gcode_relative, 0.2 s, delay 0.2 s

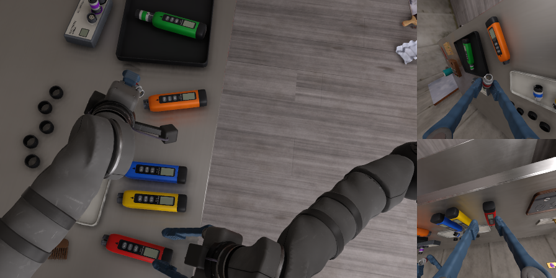R 395 189 71, 39 51 -76, -80 60 -1, 40. L 708 155 127, 70 -24 -67, -40 65 -64, 20. Camera 326 143 798, 31 -13 -94, -37 -93 1

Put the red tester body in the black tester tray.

T1 G91 G1 X0.0 Y1.0 Z-1.6
T2 G91 G1 X0.0 Y0.1 Z0.0 A0.0 B0.0 C0.0 S0.2
